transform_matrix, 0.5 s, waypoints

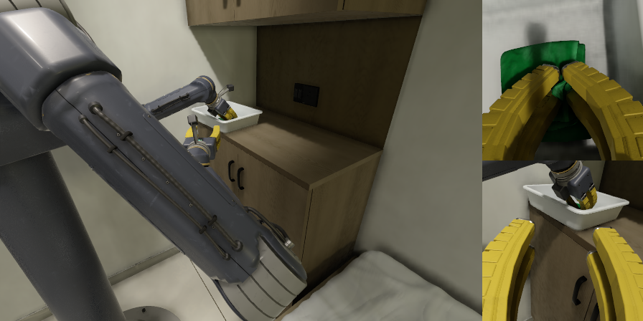R 479 -114 968, 82 57 3, 57 -82 0, 56. L 777 4 906, 69 -6 -72, -20 -97 -11, 2. Camera -66 -660 1260, 71 52 -47, 58 -81 -2
right matrix: -0.024 0.574 0.819 0.479 -0.019 -0.819 0.574 -0.114 1.000 -0.002 0.031 0.968; gripper: 0.056
left matrix: 0.693 -0.196 0.694 0.777 -0.214 -0.975 -0.062 0.004 0.689 -0.106 -0.717 0.906; gripper: 0.002

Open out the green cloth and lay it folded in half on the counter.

right gripper: 0.055
left matrix: 0.528 -0.278 0.802 0.737 -0.162 -0.961 -0.226 0.010 0.834 -0.011 -0.552 1.079; gripper: 0.000
